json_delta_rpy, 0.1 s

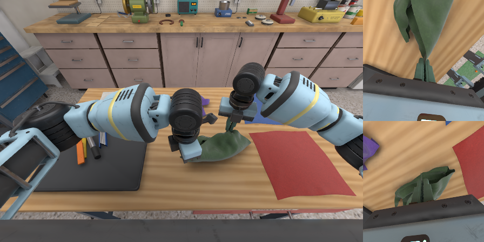R 504 -185 941, 0 -1 -100, -27 -96 1, 4. L 382 -13 944, 1 -1 -100, -95 -31 0, 2. Base. Head 0 49. Camera 167 0 1361, 66 0 -75, 0 -100 0

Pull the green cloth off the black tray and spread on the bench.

{"right": {"position": {"x": -2.5, "y": 0.2, "z": 9.5}, "rotation": {"roll": 0.8, "pitch": -1.2, "yaw": -3.3}, "grip": 0.05}, "left": {"position": {"x": 3.2, "y": 4.2, "z": 9.8}, "rotation": {"roll": -0.3, "pitch": -0.8, "yaw": -1.3}, "grip": 0.00}}
